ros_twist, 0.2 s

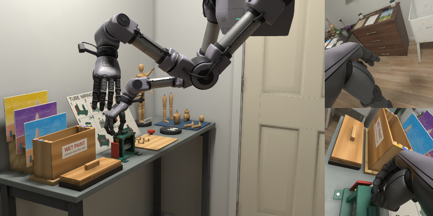R 444 -379 123, -1 1 -100, 95 33 0, 16, tips 11 30 124, 21 59 125, 5 64 125, -12 42 56, -28 39 51. L 597 198 373, 12 -2 -99, -13 -99 0, 96, tips 15 12 123, 26 -105 124, 5 -106 125, -16 -106 122, -40 -102 103. Base. Camera 760 1426 601, -28 -94 -20, -96 28 0

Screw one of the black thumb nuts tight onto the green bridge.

right_twist: {linear: {x: 0.007, y: -0.001, z: 0.000}, angular: {x: 0.00, y: 0.03, z: -1.48}}
right_gripper: {position: 0.001}
right_thumb: {thumb_x: 0.000, thumb_y: 0.000, thumb_z: 0.000}
right_index: {index_x: 0.000, index_y: 0.000, index_z: 0.000}
right_middle: {middle_x: 0.000, middle_y: 0.000, middle_z: 0.000}
right_ring: {ring_x: 0.000, ring_y: 0.000, ring_z: 0.000}
right_little: {little_x: 0.000, little_y: 0.000, little_z: 0.000}
left_twist: {linear: {x: 0.000, y: 0.000, z: 0.000}, angular: {x: 0.00, y: 0.00, z: 0.00}}
left_gripper: {position: 0.096}
left_thumb: {thumb_x: 0.000, thumb_y: 0.000, thumb_z: 0.000}
left_index: {index_x: 0.000, index_y: 0.000, index_z: 0.000}
left_middle: {middle_x: 0.000, middle_y: 0.000, middle_z: 0.000}
left_ring: {ring_x: 0.000, ring_y: 0.000, ring_z: 0.000}
left_little: {little_x: 0.000, little_y: 0.000, little_z: 0.000}
cmd_vel: {linear: {x: 0.000, y: 0.000}, angular: {z: 0.00}}
